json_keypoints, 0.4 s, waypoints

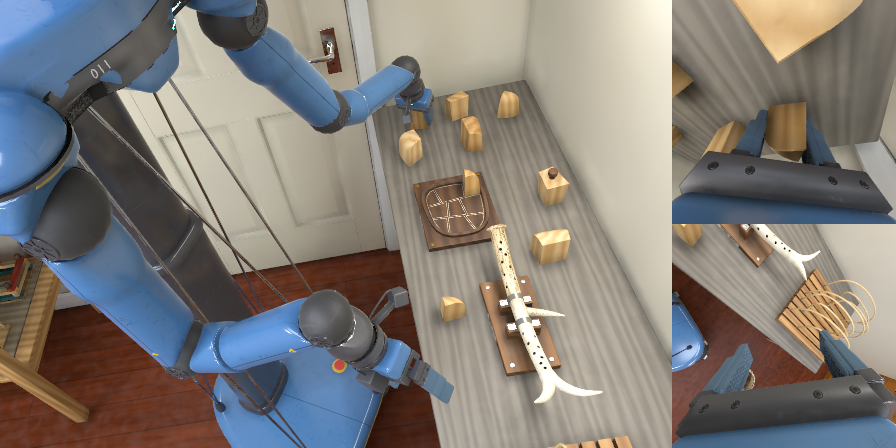R 481 -135 283, 50 10 -86, 86 -15 49, 94. L 201 728 36, 4 29 -96, -100 6 -3, 46. Base. Camera 627 -450 1130, -36 53 -77, 91 38 -17
{"right": {"points": [420.5, -146.7, 386.0, 432.0, -125.9, 255.3, 530.0, -143.3, 310.9]}, "left": {"points": [196.1, 693.2, 150.4, 168.0, 730.0, 34.8, 234.0, 726.4, 36.6]}, "base": [0.0, 0.0, 0.000]}

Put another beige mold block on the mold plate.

{"right": {"points": [420.5, -146.9, 385.9, 432.1, -126.1, 255.3, 530.0, -143.5, 310.9]}, "left": {"points": [203.1, 690.3, 199.0, 178.3, 727.0, 83.6, 238.0, 723.7, 85.2]}, "base": [-0.2, -0.6, 0.001]}
